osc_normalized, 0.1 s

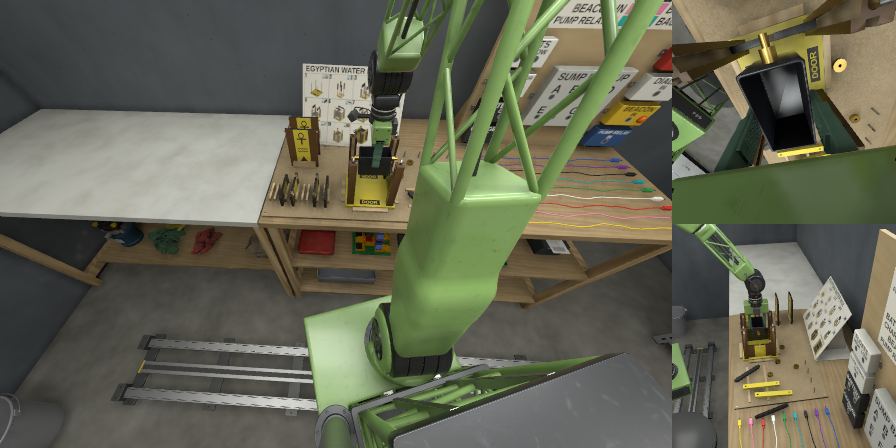R 553 -90 146, 0 0 -100, 95 -30 0, 57. Camera 11 177 599, 57 -15 -81, -25 -97 0

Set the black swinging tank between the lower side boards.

[0.000, -0.001, -0.054, 0.000, 0.000, 0.000, 0.12]
